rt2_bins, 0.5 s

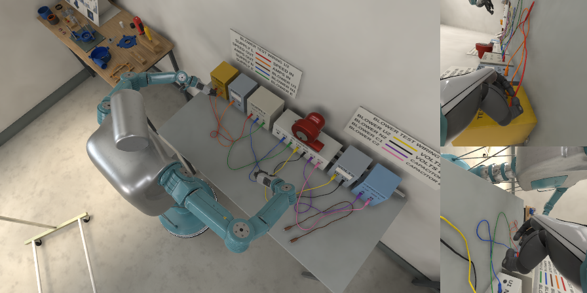R 378 -428 138, 58 27 -76, -42 91 0, 13, tips 18 27 107, 18 67 108, 6 43 74. L 597 159 49, 60 -13 -79, 1 99 -15, 0, tips 20 -38 105, 19 -57 106, 6 -44 70. Base. Camera 22 -631 1358, 23 35 -91, 68 -72 -11

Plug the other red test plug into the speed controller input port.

0 158 195 120 128 128 114 221 128 128 128 128 128 128 128 128 128 120 125 126 129 131 126 220 127 141 131 126 115 131 128 128 132 128 128 128
